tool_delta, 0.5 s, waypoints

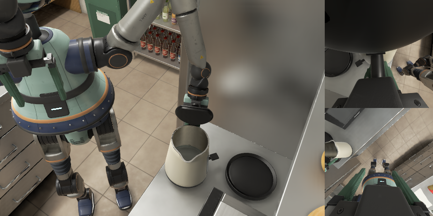R -272 446 419, 0 100 0, -97 0 -23, 80. L 100 787 565, -10 88 -46, -98 -1 18, 24. Camera 1829, 0 75 66, 100 0 0

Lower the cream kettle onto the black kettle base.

R499501500500500500500 L510499481501504500476
